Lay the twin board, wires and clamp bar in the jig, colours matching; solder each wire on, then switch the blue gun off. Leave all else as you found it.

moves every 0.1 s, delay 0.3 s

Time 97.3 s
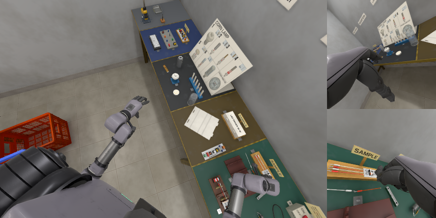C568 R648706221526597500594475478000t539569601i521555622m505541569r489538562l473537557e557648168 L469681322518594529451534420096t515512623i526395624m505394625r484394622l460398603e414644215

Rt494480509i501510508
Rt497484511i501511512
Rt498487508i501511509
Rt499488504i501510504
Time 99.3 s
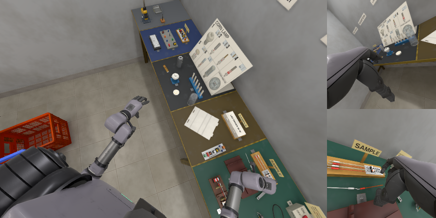C568 R648710221526597498593475473027t515519609i524578612m505543574r489540566l473537560e557648172 L469681322518594529451534420096t515512623i526395624m505394625r484394622l460398603e414644215

Ri499490500
Rt500502500i499495500
Rt500496500i500499500
Rt501498498i500494497m500500499r500500499l500500499
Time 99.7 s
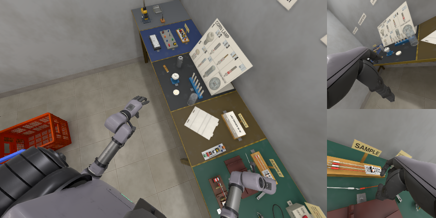C568 R648710221526597498593475473009t515531609i523566610m505543574r489540566l473537560e557648172 L469681322518594529451534420096t515512623i526395624m505394625r484394622l460398603e414644215

Rt500497500i500499500m500500501r500501500l500501500
Rt500502500i500498500r500500501
R500502501500500503500t500505501i500499502m500500501r500500501
R501505502500498506500t500506500
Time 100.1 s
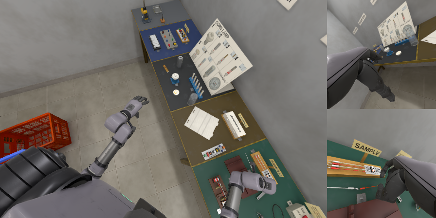C568 R648710221526597498593475473007t516529608i522560608m505543573r489540566l473537559e557648172 L469681322518594529451534420096t515512623i526395624m505394625r484394622l460398603e414644215

R502508504501496510500t500501500i500499500r500500499l500499500
R502511504501495513500t500505498i499494497m500500498r500500498l500500498
R502512505500495513500t500501500i500499500m500501500r500500499l500499500
R501512505500495511500t500501499i500498499
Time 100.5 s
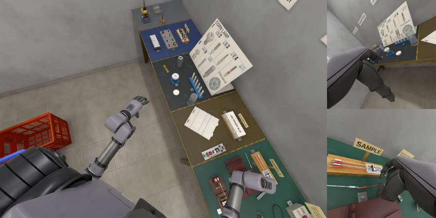C568 R648712222521598499595480475002t516534608i522558610m505543575r489540567l473538560e558648173 L469681322518594529451534420096t515512623i526395624m505394625r484394622l460398603e414644215

R500512504501496508500t500500501i500503501m500500501r500500501l500500501
R501510502500498505500
R500510500500499503500t500500501
R500509501
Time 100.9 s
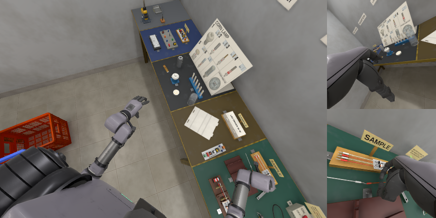C568 R648717224504600500598497481000t516535608i522556609m505544574r489540565l473537559e562647175 L469681322518594529451534420096t515512623i526395624m505394625r484394622l460398603e414644215

R500506500
R500503500
hold
hold
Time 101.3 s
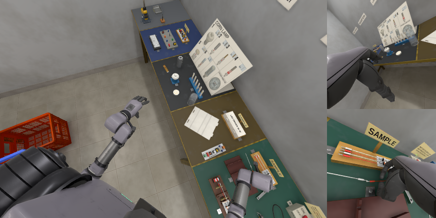C568 R648721224500600501599500483000t516536608i522558609m505543575r489540566l473538560e564647177 L469681322518594529451534420096t515512623i526395624m505394625r484394622l460398603e414644215

Rt500503500i500498501
Rt500505500i500496501
Ri500496500
Rt500504500i500495500
Rt500504500i500495500
Rt500501499i500498499m500500499
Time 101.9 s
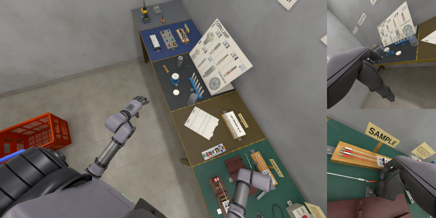C568 R648721224500600501599500483000t516539608i522555610m505543575r489540566l473538560e564647178 L469681322518594529451534420096t515512623i526395624m505394625r484394622l460398603e414644215

R499501499t501504498i500496497m500500497r500500497l500500497
hold
Rm500500497r500500497
R500499500i500496498m500500497r500500497l500500498
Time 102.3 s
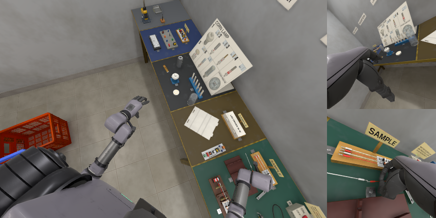C568 R648721224500600501599500483000t516541608i521551609m505543574r489540566l473538560e564647178 L469681322518594529451534420096t515512623i526395624m505394625r484394622l460398603e414644215

R500497500m500500497l500500498
R500494500m500500497r500500497l500500498
R500492500m500500497r500500497l500500498
R500489500
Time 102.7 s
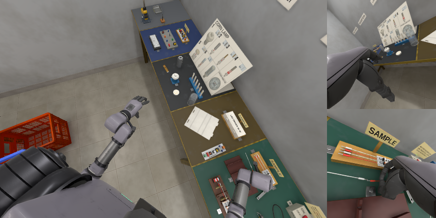C568 R648721224500600501599500483000t516542608i521551609m505544570r489540562l473538556e564647177 L469681322518594529451534420096t515512623i526395624m505394625r484394622l460398603e414644215

R501486500m500500497r500501498l500501498
R501484500
R500487500
R499493500
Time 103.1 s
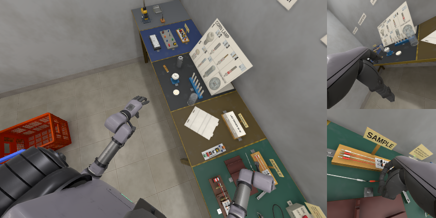C568 R648717224500600501599500483000t516542608i521551609m505544567r489540559l473538554e564647176 L469681322518594529451534420096t515512623i526395624m505394625r484394622l460398603e414644215

hold
hold
hold
R496494499
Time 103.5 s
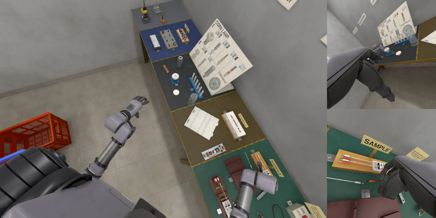C568 R648713224500600501599500483000t516542608i521551609m505544565r488541558l473539553e564646173 L469681322518594529451534420096t515512623i526395624m505394625r484394622l460398603e414644215

R489487497501500499500
R478480493502501495500
R468478489504501491500
R455481486507501486500
R445486483509501482500
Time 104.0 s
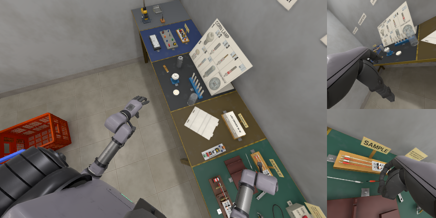C568 R646710223501600501599500483000t516542608i521551609m505544565r488541558l473539553e563646170 L469681322518594529451534420096t515512623i526395624m505394625r484394622l460398603e414644215

R439494482508501484500
R437498482507501489500
R440501483502501501500
R444502484498501513500
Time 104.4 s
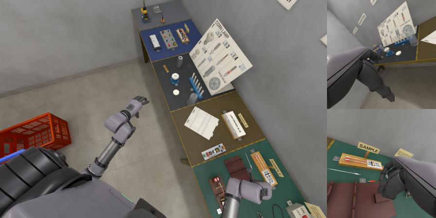C568 R630702218519598509597483480000t516542608i521551609m505544565r488541558l473539553e546647155 L469681322518594529451534420096t515512623i526395624m505394625r484394622l460398603e414644215

R447507485495500520500
R450513486494500520500
R456519488495500515500
R468521491498500509500
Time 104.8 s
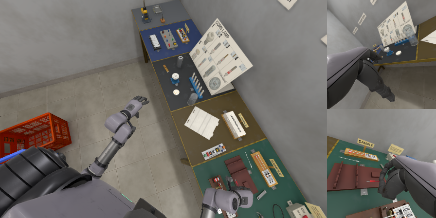C569 R605701211520597512596483478000t516542608i521551609m505544565r488541558l473539553e523643147 L469681322518594529451534420096t515512623i526395624m505394625r484394622l460398603e414644215

R481521494
R492517497500500502500
R498509500
hold
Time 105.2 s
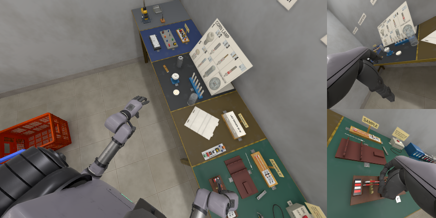C568 R587708206500600506598502479000t516542608i521551609m505544565r488541558l473539553e511641147 L469681322518594529451534420096t515512623i526395624m505394625r484394622l460398603e414644215

hold
R500500500
hold
hold
R500503500
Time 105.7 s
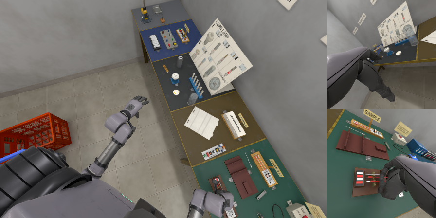C568 R584713205498600506598503479000t516542608i521551609m505544565r488541558l473539553e510641148 L469681322518594529451534420096t515512623i526395624m505394625r484394622l460398603e414644215

R500505500
R500506500
R500506500
hold
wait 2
